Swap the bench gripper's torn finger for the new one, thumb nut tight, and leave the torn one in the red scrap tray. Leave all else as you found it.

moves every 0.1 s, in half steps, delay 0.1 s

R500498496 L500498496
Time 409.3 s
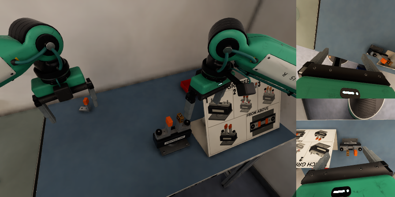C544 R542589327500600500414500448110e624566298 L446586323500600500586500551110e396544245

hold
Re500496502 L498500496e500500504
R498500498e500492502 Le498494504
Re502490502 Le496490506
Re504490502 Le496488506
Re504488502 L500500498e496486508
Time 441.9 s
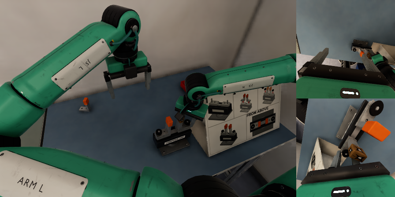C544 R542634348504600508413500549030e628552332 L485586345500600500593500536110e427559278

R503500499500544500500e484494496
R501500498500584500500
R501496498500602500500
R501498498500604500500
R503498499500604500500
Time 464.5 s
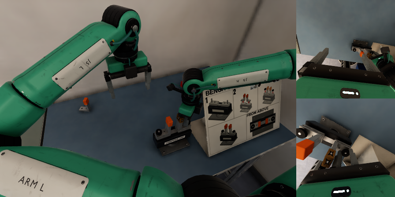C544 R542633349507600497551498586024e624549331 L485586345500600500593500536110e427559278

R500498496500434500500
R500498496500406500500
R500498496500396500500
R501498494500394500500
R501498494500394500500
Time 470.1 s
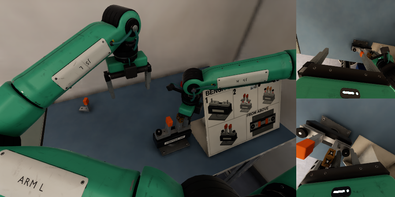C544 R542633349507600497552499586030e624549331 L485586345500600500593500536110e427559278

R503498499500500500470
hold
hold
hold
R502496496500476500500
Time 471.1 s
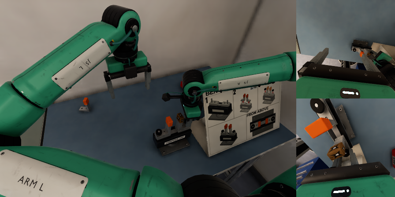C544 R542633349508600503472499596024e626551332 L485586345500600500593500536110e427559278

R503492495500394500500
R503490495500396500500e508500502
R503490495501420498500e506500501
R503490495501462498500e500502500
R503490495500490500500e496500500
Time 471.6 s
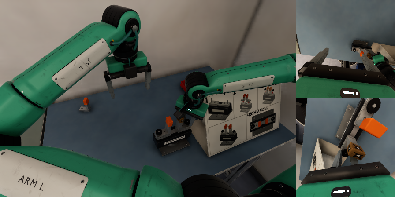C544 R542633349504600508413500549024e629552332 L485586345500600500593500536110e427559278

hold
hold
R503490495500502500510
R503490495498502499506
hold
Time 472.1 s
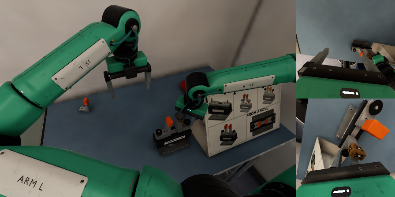C544 R542632348504600507413500549030e629552332 L485586345500600500593500536110e427559278

hold
R500500500500524500500
R500502500500566500500
R501500498500596500500
R502500496500604500500
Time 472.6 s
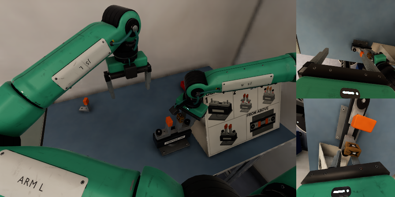C544 R542633348507600505441500581030e627552332 L485586345500600500593500536110e427559278

R501500498502604501500
R503500499502606501500
R503500499500606500500
R502500501500604500500e487490495
R501498498500580500500
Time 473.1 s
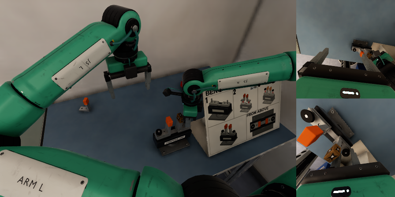C544 R542633349508600498536499593030e624550331 L485586345500600500593500536110e427559278

R502496496500538500500
hold
R503498499502500501500
R501498498502500501470
hold
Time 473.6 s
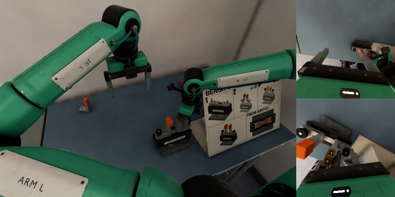C544 R542633349507600497552499586025e624549331 L485586345500600500593500536110e427559278

hold
R502498496
R502498496500476500500
R502496496500434500500
R500496496500404500500
R500496496500396500500
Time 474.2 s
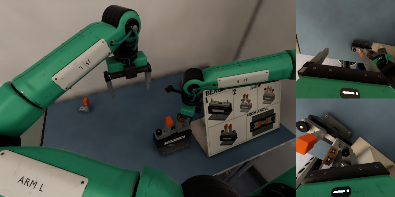C544 R542633349508600499521499598024e625550331 L485586345500600500593500536110e427559278

R501494494500396500500
R503494495500396500500
R503492495500394500500
R503494495500394500500
R502496496500418500500
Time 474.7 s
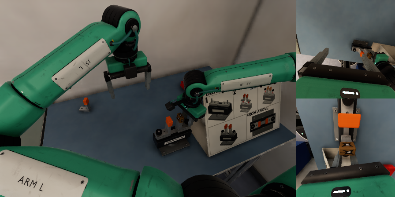C544 R542632348506600506429500570024e628552332 L485586345500600500593500536110e427559278

R502498496500462500500
hold
hold
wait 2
R500498496
hold
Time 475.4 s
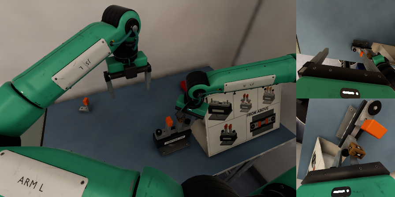C544 R542632348504600508413500549024e629553332 L485586345500600500593500536110e427559278

hold
R503484495500502500500
R503468495500504500500
R503458490498506499500 L502496496499500502500
R507458481500510500500
R517466455500514500500 L502498496
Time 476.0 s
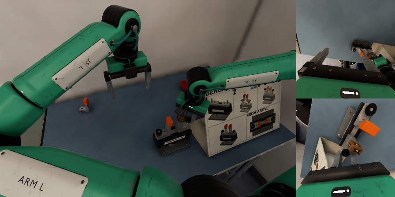C544 R542626347505600507415500552024e630548332 L485586345500600500593500536110e427559279

R527476426500516500500e518466496
R536480410500520500500
R545482410500522500500 L506498497500500500460
R567482433498520499500 L526510498500500500460
R588486460498520499500 L550524499500500500460
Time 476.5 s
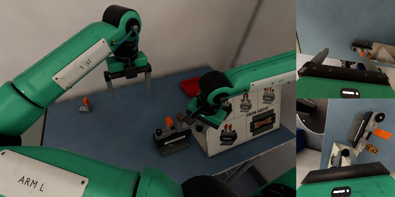C544 R551620327506600507425499566024e639539331 L486586345500600500593500537093e427558280

R599492491497518501500 L571534499500500500460
R602494517500514500500 L580540499500500500468
R601496530500512500500 L582542498
R600496534500510500500e593492486 L581542497e524468553
R598496533499510497500 L581542497e530468559
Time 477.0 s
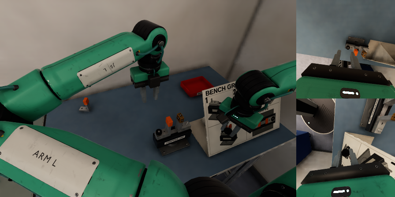C544 R578618329506600506435499576024e666536328 L505597345499600499593501536032e432551292

R596496532501510498500 L583542496e535468563
R584498526500508500500 L582542498e541476569
R566496521500506500500 L580540499e543478568
R537498511 L567534497
L551526497
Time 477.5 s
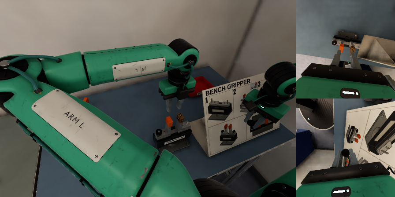C544 R599618336506600505441500581024e684535323 L527609345500600499593501536032e443544310

R499498497 L529514497
hold
hold
L501496498502500501500
hold
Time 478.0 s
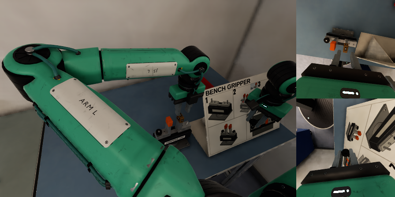C544 R599618336507600505441500581024e684535323 L532612344500600500593500536032e446544313

L501502498
L499520502
L498538504502500501500
L499548502
L501550498
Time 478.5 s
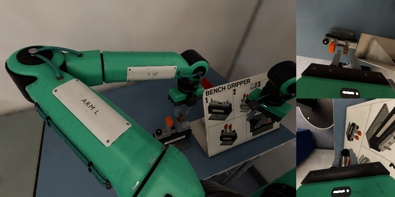C544 R599618336507600505441500581024e684535323 L532618345499600500593500536032e446547314

L502542496
L501530498
L501516498
L502506496
hold
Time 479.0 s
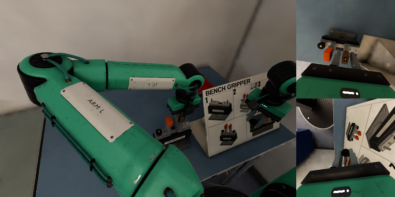C544 R599618336507600505441500581024e684535323 L532627345499600501593500536032e447550316

hold
L501498498502500501468
Le504490502
hold
hold
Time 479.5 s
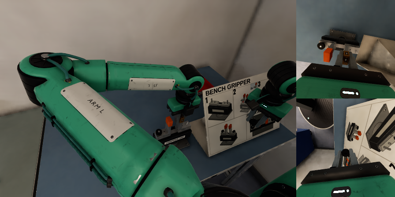C544 R599618336507600505441500581024e684536323 L532627345499600501593500536017e447549316

hold
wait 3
L505496496
hold
hold
L504476497
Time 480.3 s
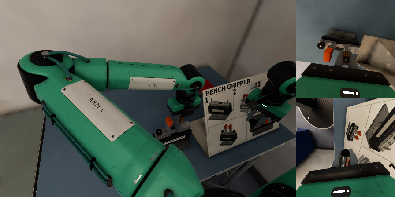C544 R599618336507600505441500581024e684535323 L532627345499600501593501536016e447549316

L504456497
L503444504499498497500
L500444518499494497500
L495466552500486500500
L492492584502476501500e523492525
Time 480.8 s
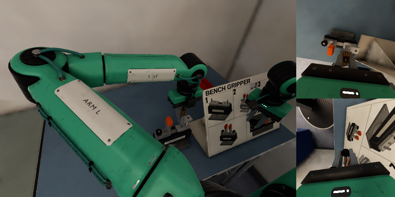C544 R599618336507600505441500581024e684535323 L531616349500600501592500539016e447546315

L492506597500470500500e528494533
L496508599500468500500e532498537
L505512598503466499500e542500545
L518514595504464500500e552500552
L531518591502462501500e563506560
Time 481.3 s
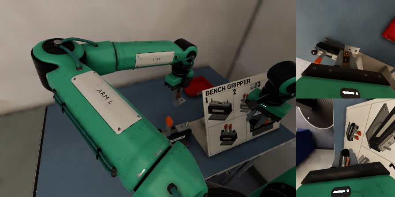C544 R599618336507600505441500581024e684535323 L531618376500600500576500565016e457545325

L545522587502460501500e572504560
L554526582503458499500
L559526576503456499500
L563526574503456499500
L564526572502458501500
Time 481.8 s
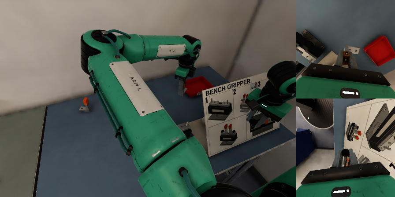C544 R599618336507600505441500581024e684535323 L544625399500600500546500589016e478548341

L566526573502458501500
L568526574503456499500
L567526571503456499500
L563526569503458499500
L554522560502464501500
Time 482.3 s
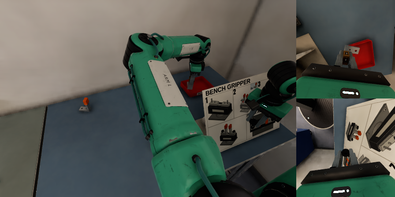C544 R599618336507600505441500581024e684535323 L561633419500600500507500600016e505556351

L544518546502472501500
L526508523503484499500
L509500505
hold
hold
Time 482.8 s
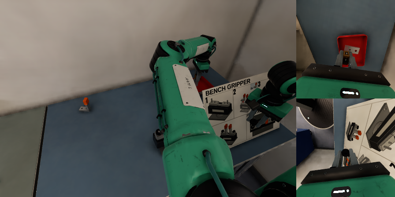C544 R600618336507600505441500581024e684535323 L569637428500600501489499599016e515561353

hold
L501498498
L501512498
L499536497
L499548497
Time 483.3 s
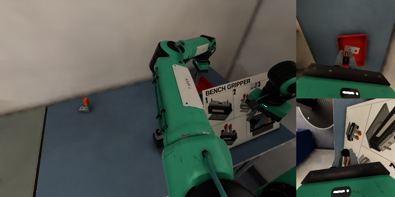C544 R600618336507600505441500581024e684535323 L569639428500600501490499599016e516563353

L499542497502500501500e517524502
R501498498 L502530496
L502518496
L500510496
hold
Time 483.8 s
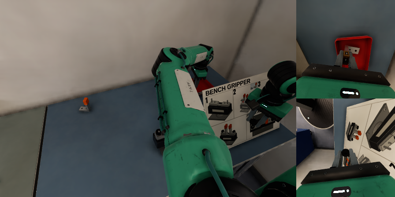C544 R600618336507600505441500581024e684535323 L569649428499600501490499599016e518567353

L499500497500500500518
hold
hold
hold
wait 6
L499462497
